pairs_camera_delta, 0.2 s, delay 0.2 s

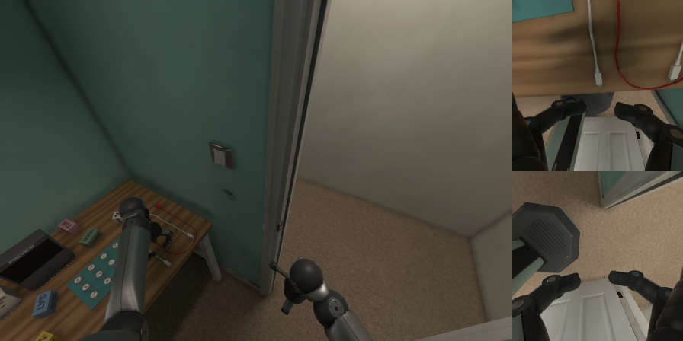R 120 394 665, 1 62 78, 54 -66 52, 32, tips 0 -29 128, 23 103 129, 0 20 131, -23 103 129. L -378 316 796, 11 82 56, 65 -48 58, 31, tips 0 29 129, 23 -102 129, 0 -20 131, -23 -101 130. Base. Head 0 44. Camera 1633, 0 -72 -70

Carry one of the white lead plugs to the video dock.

R: position x=+1 y=+0 z=+0 rotation rx=+0.0 ry=+0.0 rz=-0.2 grip=-9 thumb thumb_x=+0 thumb_y=+4 thumb_z=+1 index index_x=+0 index_y=+0 index_z=+0 middle middle_x=+0 middle_y=-3 middle_z=-1 ring ring_x=+0 ring_y=+0 ring_z=+0 | L: position x=+19 y=+12 z=+8 rotation rx=-2.3 ry=+1.5 rz=-1.6 grip=-11 thumb thumb_x=+0 thumb_y=-5 thumb_z=+0 index index_x=+0 index_y=+1 index_z=+1 middle middle_x=+0 middle_y=+4 middle_z=-1 ring ring_x=+0 ring_y=-1 ring_z=-1 | base forward=+0 left=+0 turn_left=+0.0 | head pan=+0.1 tilt=+0.0
